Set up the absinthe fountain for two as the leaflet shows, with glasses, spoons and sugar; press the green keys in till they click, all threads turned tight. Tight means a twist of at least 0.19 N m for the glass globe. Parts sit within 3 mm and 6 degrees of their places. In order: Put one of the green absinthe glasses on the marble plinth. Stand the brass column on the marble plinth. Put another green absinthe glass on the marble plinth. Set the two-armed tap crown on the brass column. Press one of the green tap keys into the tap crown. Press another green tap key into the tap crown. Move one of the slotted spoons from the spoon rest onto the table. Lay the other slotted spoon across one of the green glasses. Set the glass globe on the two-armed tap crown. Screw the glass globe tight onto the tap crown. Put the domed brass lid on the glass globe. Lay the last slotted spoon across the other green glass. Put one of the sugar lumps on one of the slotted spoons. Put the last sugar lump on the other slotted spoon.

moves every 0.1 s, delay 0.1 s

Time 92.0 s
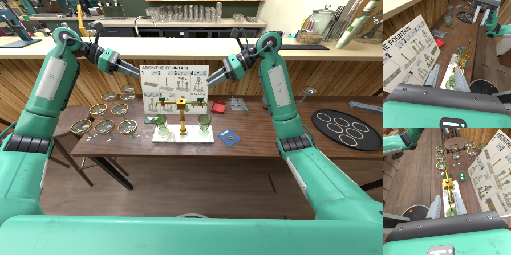C549 R519567365419559501503501600030e599604313 L445563381581556518521500402036e373588302

hold
hold
hold
hold
hold
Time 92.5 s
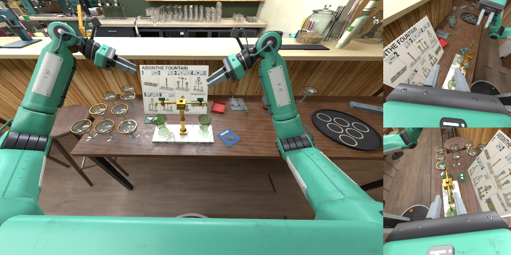C549 R519567366419559501503501600030e599603313 L443562383580556520524500403036e372586302

hold
R501500499
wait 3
B500499500
B501495500
B502488500
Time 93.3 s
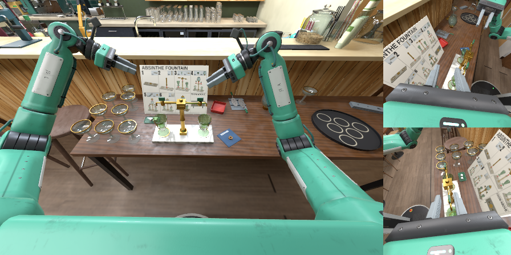C549 R519567366419559501503501600030e599604313 L443562383580556520524500403036e372586302

B503480500
B504474500
B505468501
R501499498 B506462501
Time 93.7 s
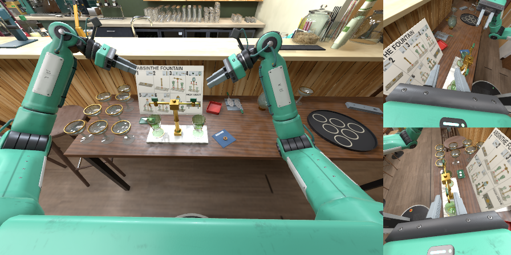C549 R519567366419559501503501600030e597604313 L444562383580556520524500403036e371586302

B506456501
B507451500
B508445500
L503498499 B509442501
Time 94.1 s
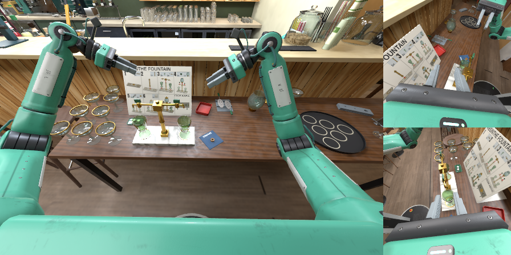C549 R519567365419559501503501600030e596604313 L444562383580556520524500403036e370586302

B510438501
B510436500
B510433500
B510430501
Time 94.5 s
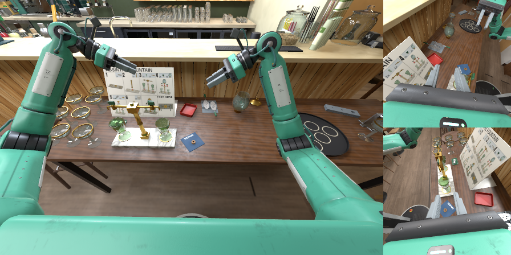C549 R519567365419559501503501600030e595604312 L443562383580556520524500403036e369586302

B511430501
B511428501
B511428501
B510430500
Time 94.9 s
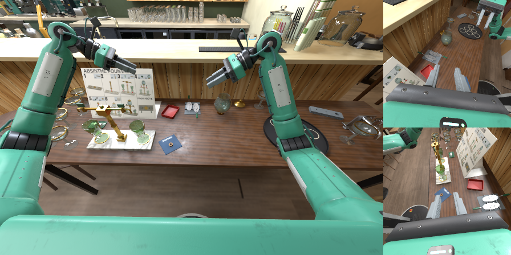C549 R519567365419559501503501600030e595604312 L443562383580556520524500403036e369586302

B510432500
B510434501
B510437501
B510439501
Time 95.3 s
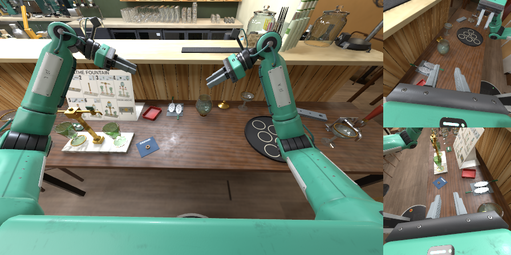C549 R519567365419559501503501600030e595604313 L443562383580556520524500403036e369586302

B509443500
B508447500
B507453501
B506458501
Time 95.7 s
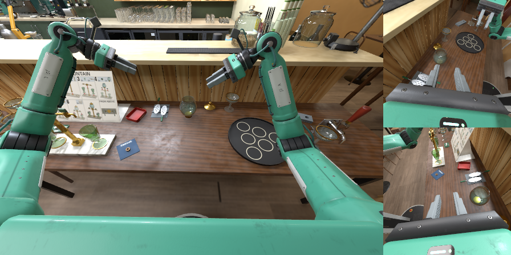C549 R519567365419559501503501600030e595604312 L443562383580557520524500403036e369586302

B505464500
B505470500
B504476500
B503482500
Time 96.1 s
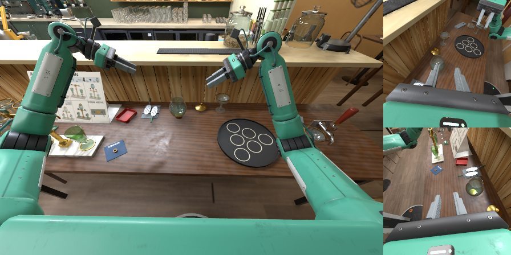C549 R519567365419559501503501600030e597604313 L443561383580557520524500403036e370586302

B501490500
hold
hold
hold
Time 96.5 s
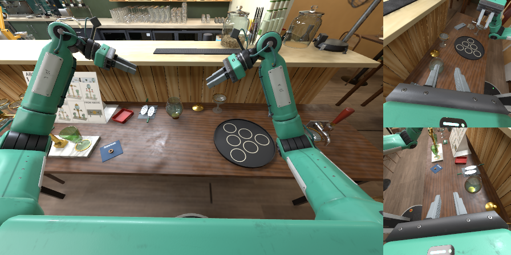C549 R519567365419559501503501600030e598604313 L443562383580557520524500403036e372586302

hold
hold
hold
hold
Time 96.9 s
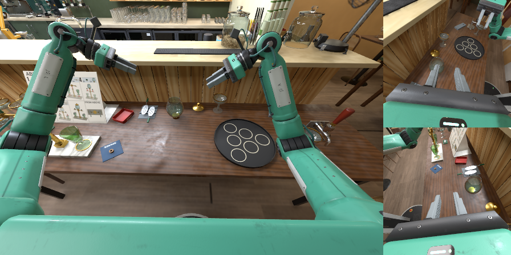C549 R519567365419559501503501600030e599604313 L443562383580556520524500403036e372586302

L500501500500499500500
L498509507500495500500
L495520514500490500500
L492529521500486501500
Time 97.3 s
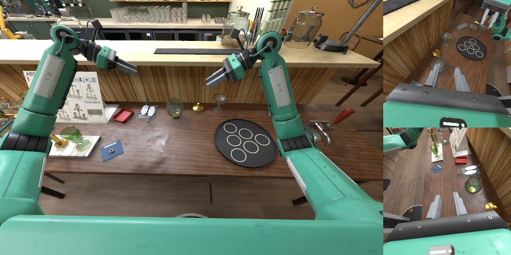C549 R519567365419559501503501600030e599604313 L442565386579556524529500404036e372587302

L490534525500484501500
L490537527500482500500
L489538527500481500500
L488538527501481501500
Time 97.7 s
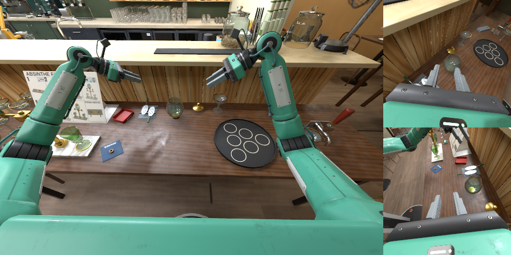C549 R519567365419559501503501600030e599604313 L438580397571557542552499415036e371593298

L488539528501481501500
L489538527500481501500
L489536526500482500500
L488538526500482500500
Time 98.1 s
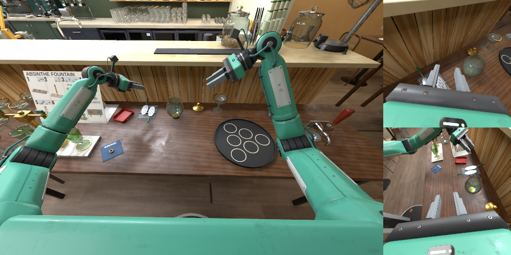C549 R519567365419559501503501600030e599604313 L433597410555557561574500432036e371598295

L488538526500481501500
L488538526500481501500
L488538527500481500500e522518509
L488538526500481500500
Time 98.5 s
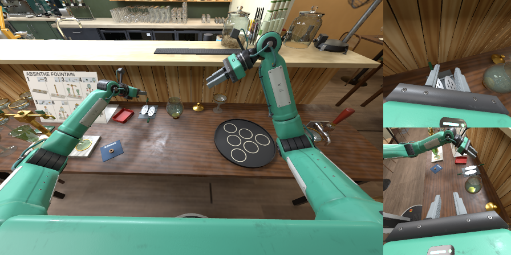C549 R519567365419559501503501600030e599604313 L427615422537557573589500455036e376604296

L489536523500482501500
L490531520500484501500
L492524516500487501500
L496512508
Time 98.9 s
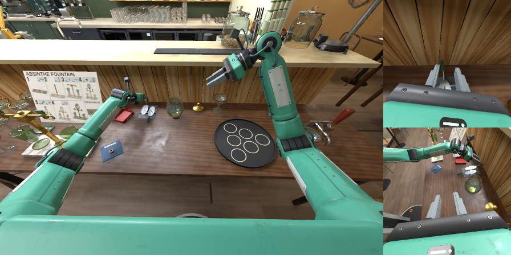C549 R519567365419559501503501600030e599604313 L422630433518557580598500479036e385611299

L499503502500498500500
hold
hold
L501503503500498500500
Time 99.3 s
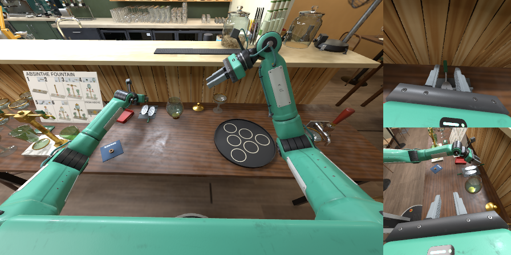C549 R519567365419559501503501600030e599604313 L421632434514557581598500482036e388612301

L501508508500497500500
L502512512500497500500
L502513513500497500500
L502513512
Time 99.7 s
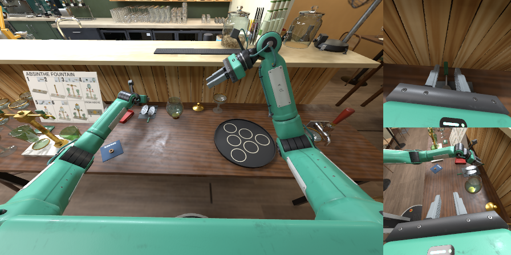C549 R519567365419559501503501600030e599604313 L422636439511558581599500486036e392612303

L502512510
L502511508500499500500
L501507506
L501503502
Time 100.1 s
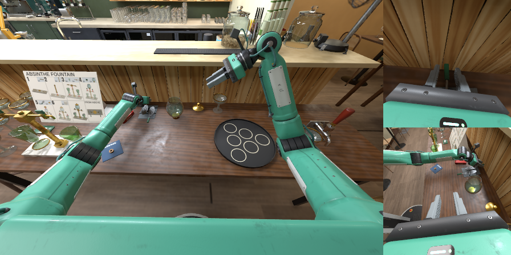C549 R519567365419559501503501600030e599604313 L422642443510558581599500488036e397612307

hold
hold
hold
L500498499501500500464
hold
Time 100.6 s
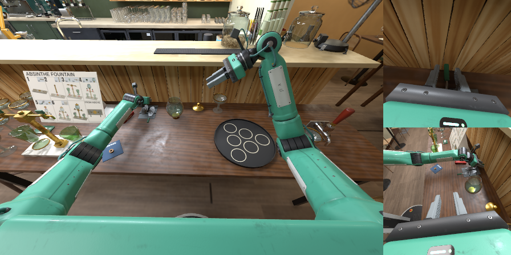C549 R519567365419559501503501600030e599604313 L422643444510558581599500488036e398612307

L500499499500500500500
hold
hold
hold
L501490498
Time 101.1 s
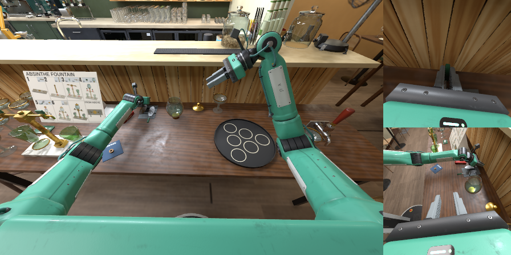C549 R519567365419559501503501600030e599604313 L422643444510557581599500488012e398612307

L502482496500502500500
L505477490500506500500
L508476482500510500500
L512478473500514500500
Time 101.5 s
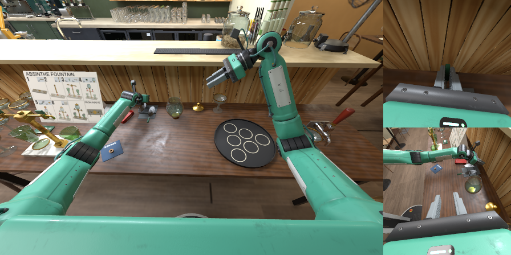C549 R519567365419559501503501600030e599604313 L423637442513557581599500484012e395611306

L517483467500517500500
L519488463500519500500
L521491461500519499500
L522494458500519499500
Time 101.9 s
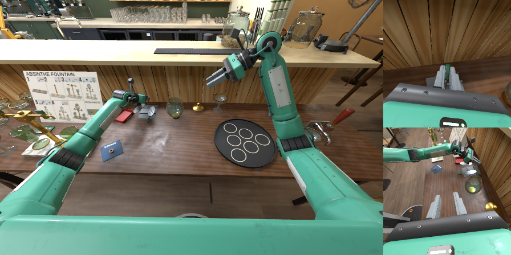C549 R519567365419559501503501600030e599604313 L430629429531557576592501461012e384610299

L524496455500519500500
L524498454500519500500
L525500454499518500500
L526502452499519500500
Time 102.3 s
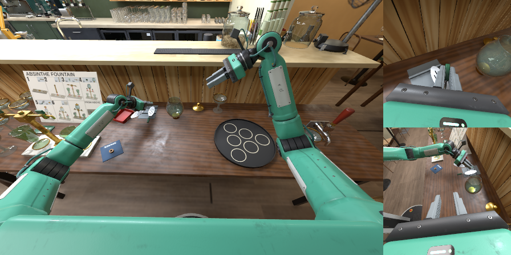C549 R519567365419559501503501600030e599604313 L440628410551557564578501437012e375611290

L527504450500519499500
L526505450500519499500
L527505451500519500500
L527505451500519500500
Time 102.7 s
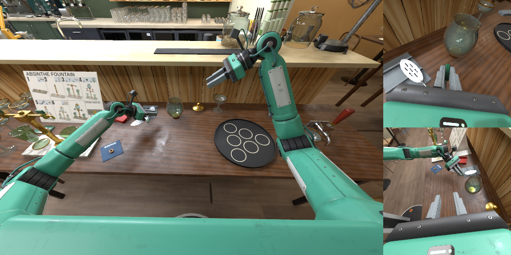C549 R519567365419559501503501600030e599604313 L450630389567557548558500418012e369612282

L528507449499519500500
L528506449499518500500
L527506450500518500500
L527506451500519500500
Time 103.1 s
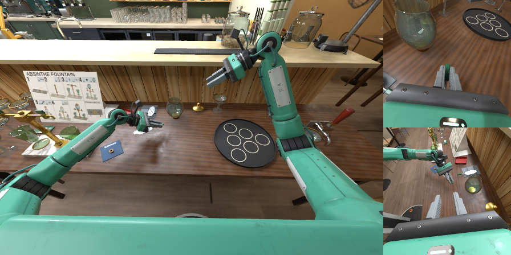C549 R519567366419559501503501600030e599604313 L462633367577558528534500406012e367613276

L528506450499519500500
L527506450499518500500
L525506452500518499500
L522503460500516499500
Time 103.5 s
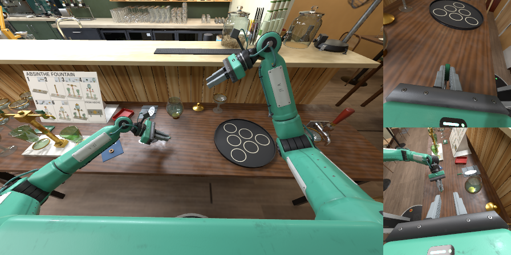C549 R519567366419559501503501600030e599604313 L473636346581558506507500400012e367615274

L517502469500512500500
L509501483500506500500
L503500493
hold
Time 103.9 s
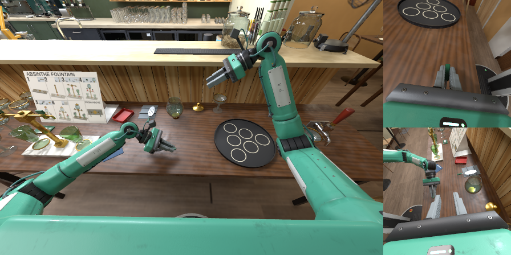C549 R519567366419559501503501600030e598604313 L480637333581557491489500401012e368618274

hold
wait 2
L501500500
hold
L500499500
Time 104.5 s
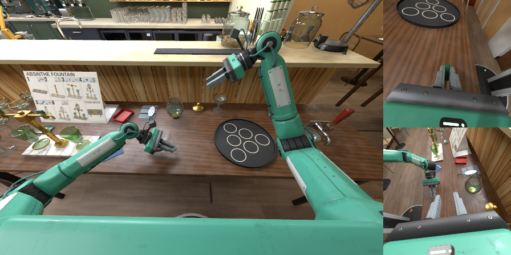C549 R519567366419559501503501600030e599604313 L480638333582557491489500401012e369618274

hold
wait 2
L501504499
L501509499
L500512499
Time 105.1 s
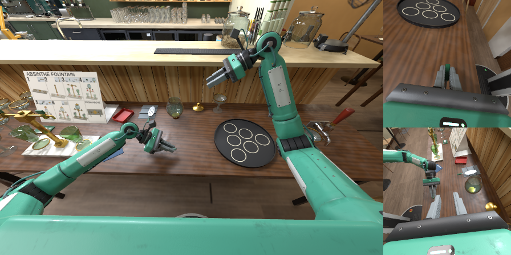C549 R519567366419559501503501600030e599604313 L480638333582557491489500401012e369618274

L500512499
L500510498500500501500
L500508499
hold
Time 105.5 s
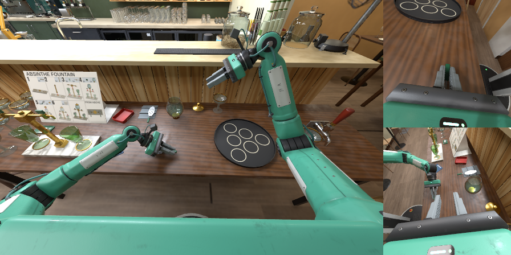C549 R519567366419559501503501600030e599604313 L480643333581557491489500401012e369619272

hold
hold
L500500499
L500502498
L501503498
